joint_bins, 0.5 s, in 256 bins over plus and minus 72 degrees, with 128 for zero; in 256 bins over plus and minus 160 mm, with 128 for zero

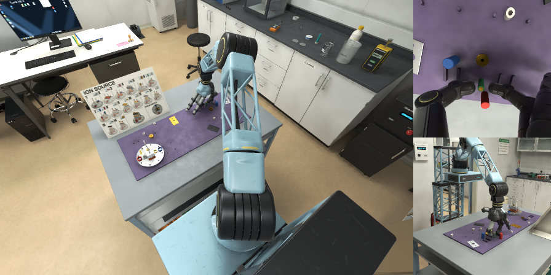R joints 38 65 16 69 -20 48 -111, 788 -406 27, 0 0 -100, -7 100 0, 24, tips 0 -25 158, 30 125 157, 0 22 160, -30 125 157. Torso joints 630. Base. Camera 1 159 914, 49 -36 -80, -59 -81 0

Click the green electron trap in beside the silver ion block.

128 128 128 128 128 128 128 17 128 133 128 128 128 128 128 121 128 128 128 128 128 128 128 128
